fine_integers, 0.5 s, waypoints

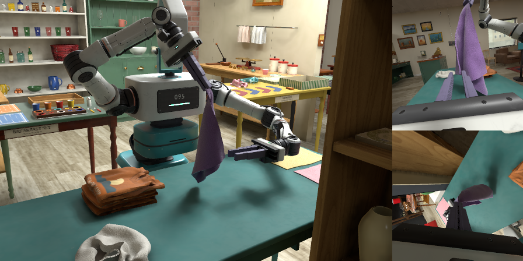R 461 -95 1150, 49 35 -80, -70 -38 -60, 2. L 537 -23 923, -8 -100 3, -100 8 0, 26. Base. Camera 1396 -782 1350, -79 55 -29, 57 82 2
46126,-9521,115044,-21849,12673,-3509,240,53699,-2335,92287,11273,-12225,11633,2605,0,0,0

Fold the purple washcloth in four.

46124,-9530,115049,-21818,12687,-3512,0,53340,-6457,92284,11264,-12223,11612,2605,6,-13,-3
